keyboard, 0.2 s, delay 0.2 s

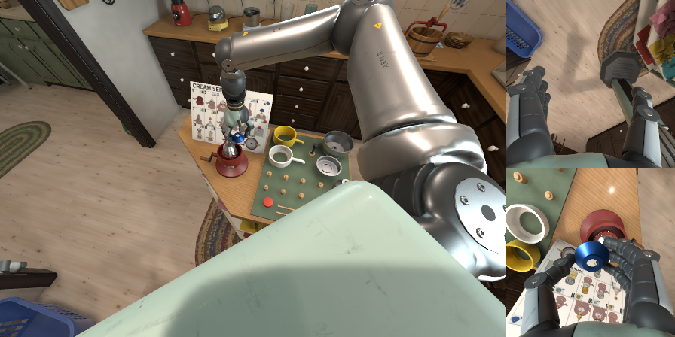R -59 516 485, 0 100 -1, -94 -1 -33, 50, tips 0 -32 145, 23 28 146, 0 35 147, -23 27 146. L -525 375 -21, 0 100 0, 88 0 48, 126, tips 0 76 145, 23 -74 147, 0 -74 147, -23 -74 147. Base. Head -29 57. Camera 740, 0 84 54, 100 0 0

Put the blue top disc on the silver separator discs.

R> a10 f19 w4 x15
